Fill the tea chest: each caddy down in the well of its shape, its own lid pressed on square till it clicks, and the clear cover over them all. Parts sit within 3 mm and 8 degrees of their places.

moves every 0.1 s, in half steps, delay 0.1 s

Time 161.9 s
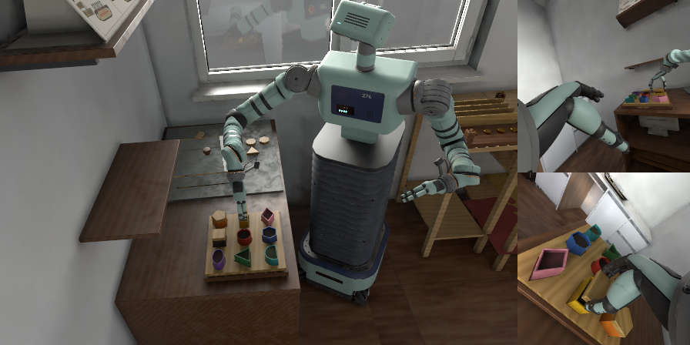C539 R471732477501600500505500400052t513507605i520572605m506572605e465696572 L609714467422562511552553567081t513510603i518411604m503410605e678717544

R502508504
R500506502
R500506500
R502508500
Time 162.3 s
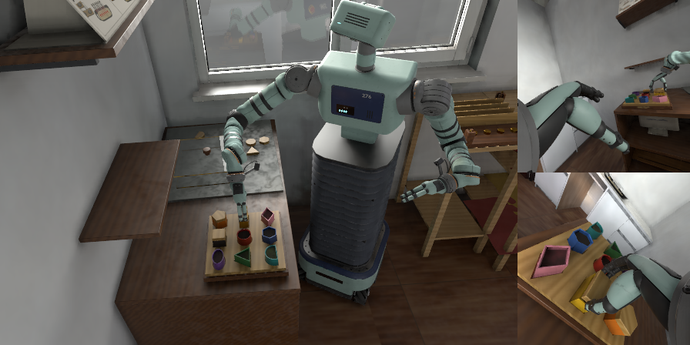C539 R471735477502600500504500400052t513507605i520572605m506572605e466697573 L609714467422562511552553567081t513510603i518411604m503410605e678717544

R502508502
R502506502
R500510502
R500514502
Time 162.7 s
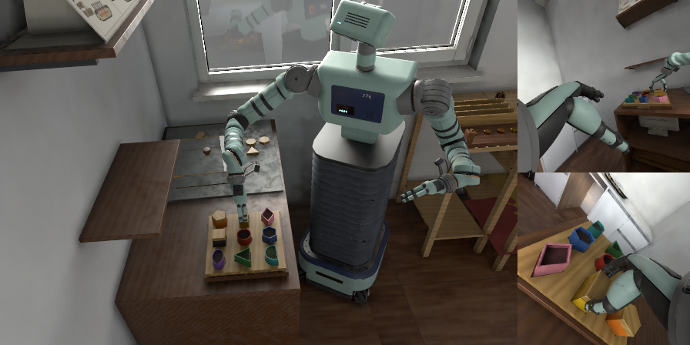C539 R472736477501600500504499400052t513507604i520572605m506572605e466698573 L609714467422562511552553567081t513510603i518411604m503410605e678716544

R500516502
R500516502
R500516502
hold
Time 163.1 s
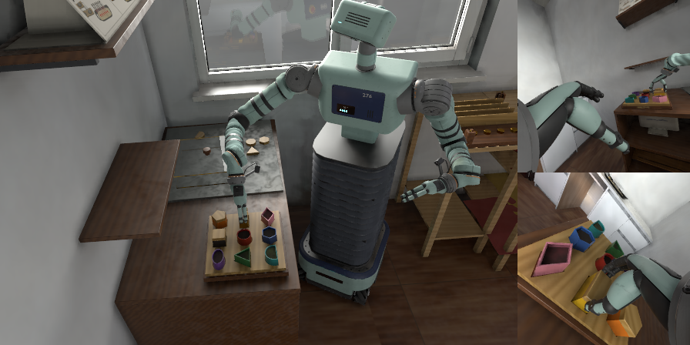C539 R472737477501600499504499400052t513507604i520571605m506571605e467699573 L609714468422561511552553567081t513510603i518411604m503410605e678717544

hold
hold
R500506504t501517499i500492500m500492499
R500500504t501500500i500499500m500499500
R500500502t500499500i500501500m500501500
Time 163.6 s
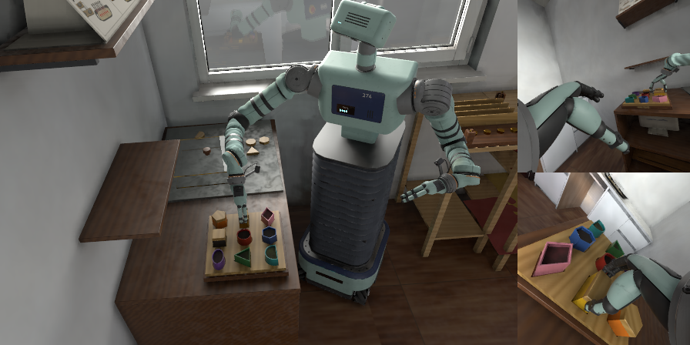C539 R472737477501600499504499400053t513506604i520572605m506572605e467699573 L609714467422562511552553567081t513510603i518411604m503410605e678717544

R500498502t500499500i500501500m500501500
Rt500499500i500502500m500502500
R502490504t500498500i500503500m500503500
R502474504t500492499i500508500m500508500
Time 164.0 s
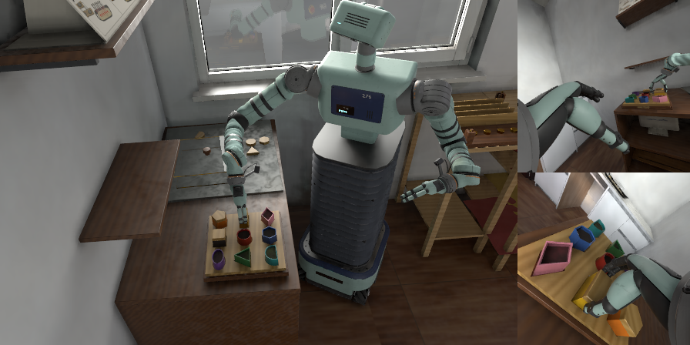C539 R471737477501600500504500400058t513504604i520574605m506574605e467698573 L609714467422562511552553567081t513510603i518411604m503410605e678717544

R500460508500498500500t500493500i500509500m500509500
R496452534500488500500i500505500m500506500
R492450564500476500500t500504500i500496500m500496500
R486460593500466500500t500512501i500495501e483456581
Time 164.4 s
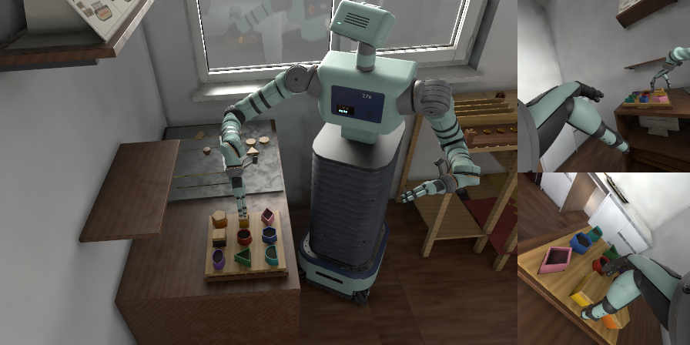C539 R471728482501600500510500401073t513497604i520582605m506582605e464694576 L609714467422562511552553567081t513510603i518411604m503410605e678717544

R483470615500458498500t500503500i500499500m500498500e492456598
R482476623500454498500t500506500i500498500m500497500e502452600
R482480623502454500500t500498499m500499500e508452591
R484482623502454500500t500498500e517458585
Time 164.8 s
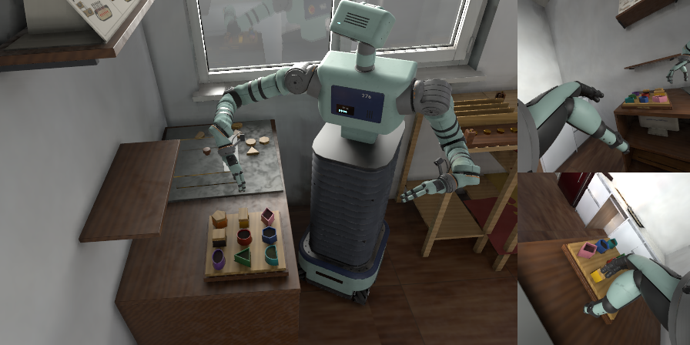C539 R466722507501600499541499409060t513505604i520577606m506577605e462684597 L609714468422562511552553567081t513510603i518411604m503410605e678717544

R484486623502454500500t500497500e523466580
R482490623502452500500
R482494625502452500500
R482496625502454500500
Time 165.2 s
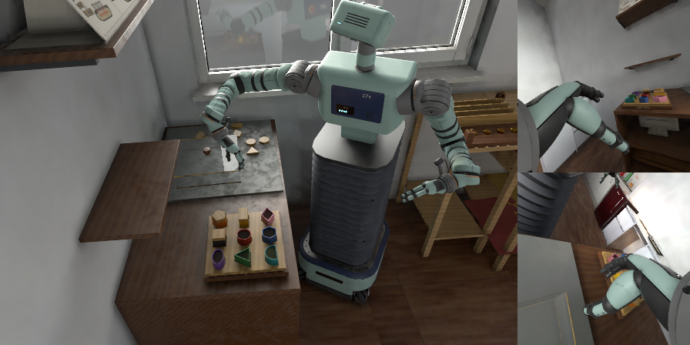C539 R462720534500600499570499429062t513502604i520576606m506576605e467676615 L609714467422562511552553567081t513510603i518411604m503410605e678717544

R483500621502454498500
R486502605502460498500
R488506589504466500500
R492508566504476500500
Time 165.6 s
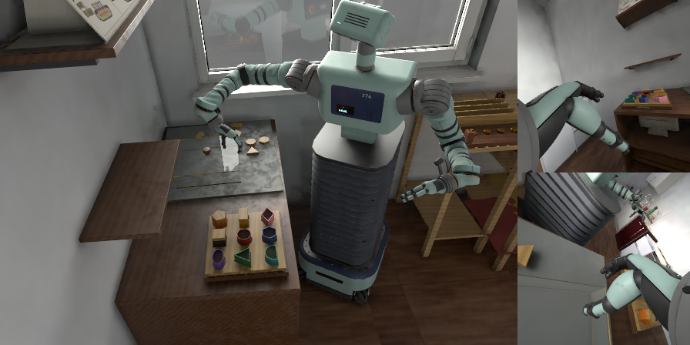C539 R458721558501600499589499454062t513502604i520576606m506576605e473672627 L609714468422562511552553567081t513510603i518411604m503410605e678717544

R495506544502484500500
R499502524
R502498508502496500500
hold
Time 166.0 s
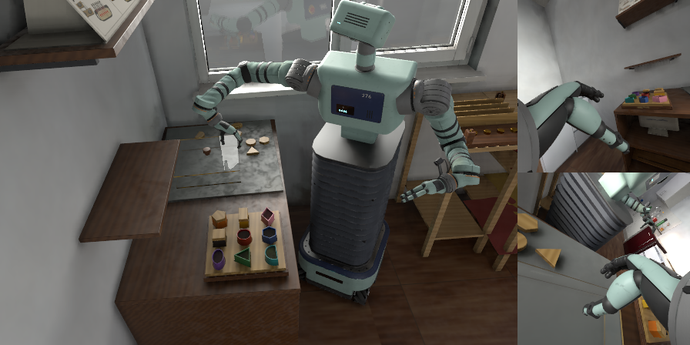C539 R457722567501600499593499463062t513502604i520576606m506576605e476670630 L609714468422562511552553567081t513510603i518411604m503410605e678717544

hold
B500500499
B502502493
B505505480
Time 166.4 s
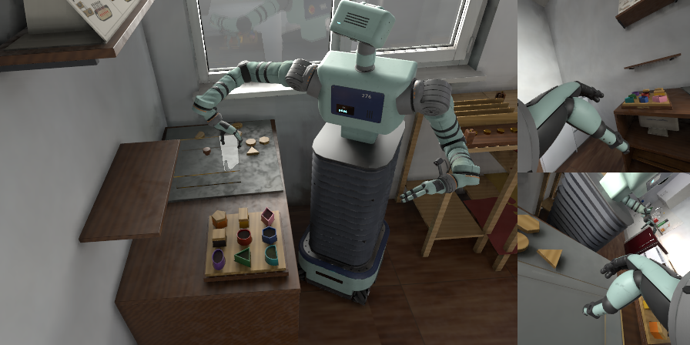C539 R457722567501600500593499464062t513502604i520576606m506576605e476670630 L608714467422562512552553567081t513510603i518411604m503410605e678717543

B509508466
R502496496 B512511453
B514513443
B517515435
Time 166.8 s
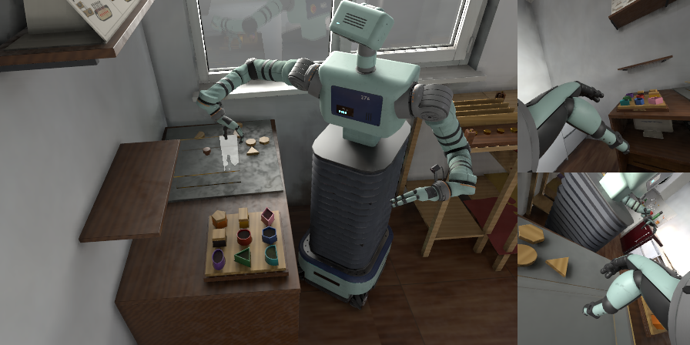C539 R460722577501600500588499453062t513502604i520576606m506576605e484670636 L598714460424562521560553560081t513510603i518411604m503410605e676717530

B518516431
B518516429
B518515430
B517515435
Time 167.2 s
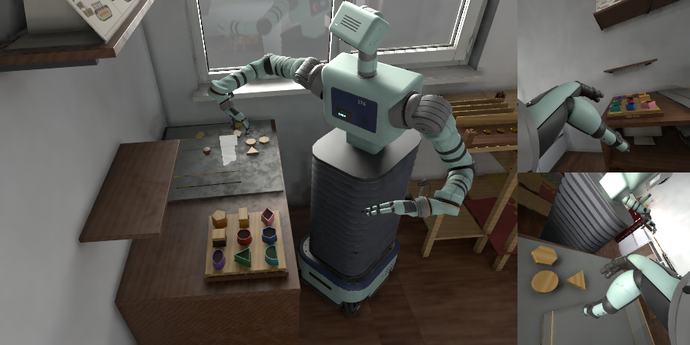C539 R467722594501600500576499435062t513502604i520576606m506576605e503670647 L578714451430562537571553546081t513510603i518411604m503410605e669717503

B515513443
B512511454
B509508466
B505505479
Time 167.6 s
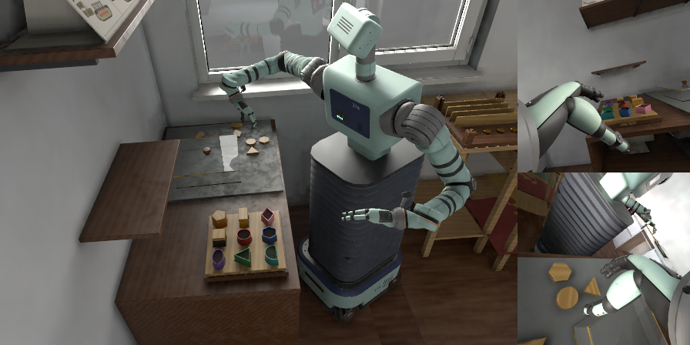C539 R475722606501600500565499424062t513502604i520576606m506576605e520670653 L561714446437562547578553534081t513510603i518411604m503410605e659717481

hold
hold
hold
hold
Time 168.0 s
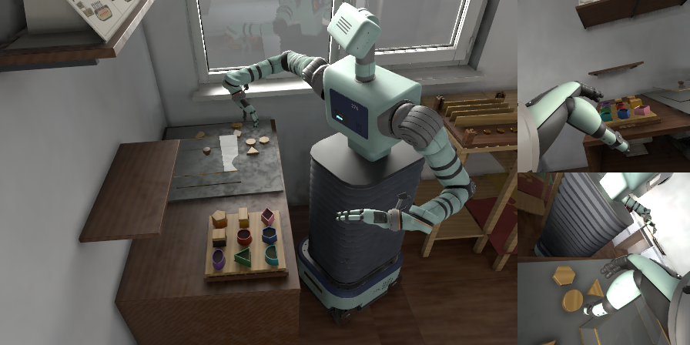C539 R477722608501600499563499422062t513502604i520576606m506576605e524670653 L558714446438562549578553532081t513510603i518411604m503410605e656717477

hold
hold
hold
hold
R502518500
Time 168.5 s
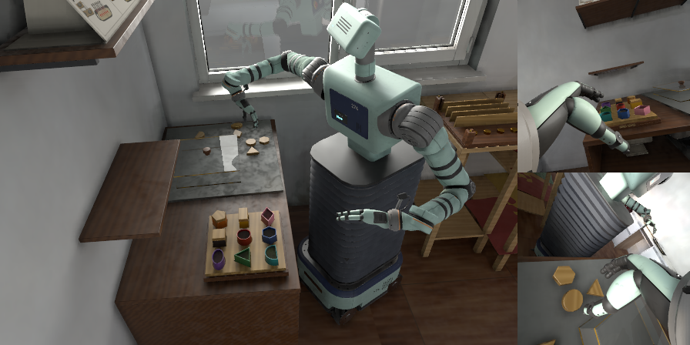C539 R476722608501600500563499422062t513502604i520576606m506576605e524670653 L558714446438562549578553532081t513510603i518411604m503410605e656717477

R500542498
R498560498
R498570498
R498560498502500502500
